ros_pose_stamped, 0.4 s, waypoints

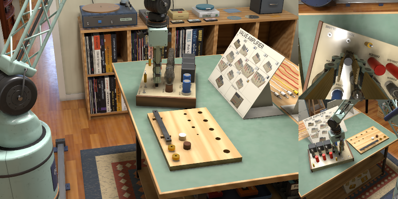R 623 323 100, 0 0 -100, 16 99 0, 23. Camera 233 -1270 809, 19 87 -45, 98 -22 0
pose: {position: {x: 0.6232, y: 0.3228, z: 0.1005}, orientation: {x: 0.078, y: 0.997, z: 0.000, w: 0.001}}
gripper: {position: 0.0231}

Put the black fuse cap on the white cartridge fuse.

pose: {position: {x: 0.6219, y: 0.3223, z: 0.0990}, orientation: {x: 0.078, y: 0.997, z: -0.001, w: 0.000}}
gripper: {position: 0.0000}
